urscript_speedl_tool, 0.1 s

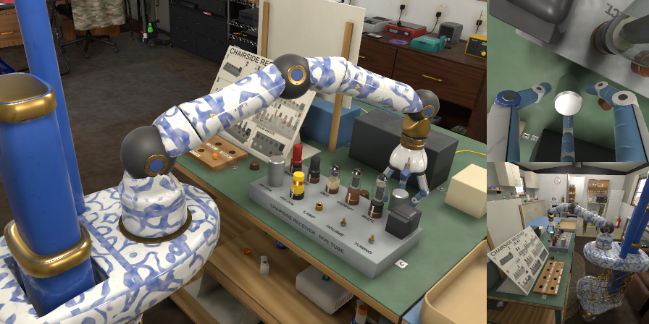R 421 662 976, 0 100 -1, -60 0 80, 60, tips 0 -38 146, 33 19 147, -33 19 146. Base. Camera 1528, 1 51 86, 100 -3 0

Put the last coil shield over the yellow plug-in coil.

speedl(in_tool([-0.004, 0.000, -0.007, 0.00, 0.00, 0.00]), a=5)
rq_move(159)
set_thumb([0.000, 0.025, 0.000])
set_index([-0.026, -0.015, -0.005])
set_middle([0.020, -0.011, 0.000])
set_base([0.000, 0.000, 0.00])
